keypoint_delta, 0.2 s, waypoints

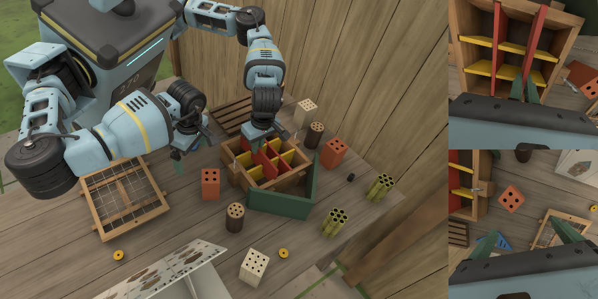R -75 652 508, 0 100 0, -48 0 -88, 110. L 123 730 602, -1 100 0, -86 0 -51, 7. Base. Camera 1651, 2 77 63, 100 -2 0

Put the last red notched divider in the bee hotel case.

R500499500 L500520500506500504494500496 B500500500
